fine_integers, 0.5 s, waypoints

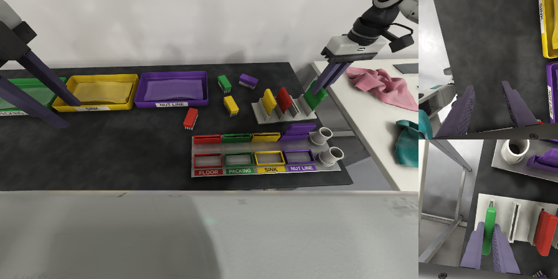R 553 -391 102, 0 0 -100, -12 99 0, 15. L 347 311 221, 0 0 -100, 100 1 0, 50. Base. Head 0 60. Camera 137 0 464, 50 0 -87, 0 -100 0
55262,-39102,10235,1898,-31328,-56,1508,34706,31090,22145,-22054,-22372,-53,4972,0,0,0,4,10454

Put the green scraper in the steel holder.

55014,-38390,17405,2418,-31312,9,2,34728,31089,22143,-22055,-22372,-56,4972,-2,-1,4,-1,10452
